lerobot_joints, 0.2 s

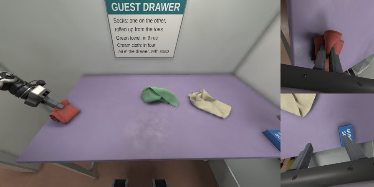R joints 109 109 -92 112 -90 95 3, 297 -514 976, 20 0 -98, 0 -100 0, 70. L joints 73 72 -86 67 -52 83 -14, 432 415 862, -1 -62 -79, -3 -79 62, 9. Torso joints 368. Base. Head 0 43. Camera 123 0 1246, 73 0 -68, 0 -100 0
{"right_j1.pos": 109.0, "right_j2.pos": 108.5, "right_j3.pos": -92.1, "right_j4.pos": 111.8, "right_j5.pos": -90.2, "right_j6.pos": 95.3, "right_j7.pos": 3.2, "right_grip.pos": 64, "left_j1.pos": 73.2, "left_j2.pos": 72.0, "left_j3.pos": -85.9, "left_j4.pos": 67.3, "left_j5.pos": -52.1, "left_j6.pos": 83.4, "left_j7.pos": -13.6, "left_grip.pos": 8, "t1.pos": 368.0, "forward.pos": 0.0, "left.pos": 0.0, "turn_left.pos": 0.0, "pan.pos": 0.0, "tilt.pos": 43.0}

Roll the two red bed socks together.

{"right_j1.pos": 109.0, "right_j2.pos": 108.6, "right_j3.pos": -92.1, "right_j4.pos": 111.8, "right_j5.pos": -90.2, "right_j6.pos": 95.3, "right_j7.pos": 3.1, "right_grip.pos": 64, "left_j1.pos": 71.6, "left_j2.pos": 71.2, "left_j3.pos": -85.7, "left_j4.pos": 63.7, "left_j5.pos": -49.6, "left_j6.pos": 83.6, "left_j7.pos": -15.6, "left_grip.pos": 23, "t1.pos": 368.0, "forward.pos": 0.1, "left.pos": 0.0, "turn_left.pos": 0.0, "pan.pos": -0.1, "tilt.pos": 43.0}
